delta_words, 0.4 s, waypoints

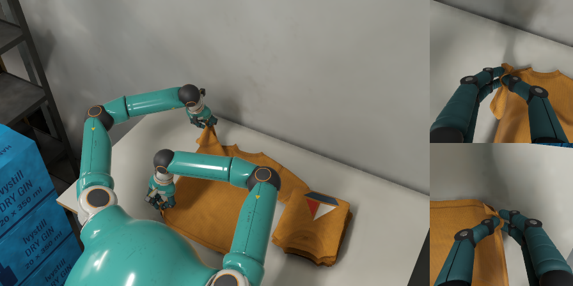R -240 1258 1015, -20 97 11, -85 -22 48, 0, tips 0 -10 145, 12 3 147, -12 1 146. L -90 1199 1336, 17 90 40, 95 -4 -31, 0, tips 0 9 145, 12 -3 146, -12 -4 146. Camera 1327, -3 70 72, 100 5 0

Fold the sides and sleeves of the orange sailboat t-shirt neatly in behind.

R right 6 near 7 tipaway 1 tipleft 1t500529483i500477486m500478487 L right 21 up 10 near 19 tipaway 2 cw 6 tipleft 2t500472483i500523487m500522488
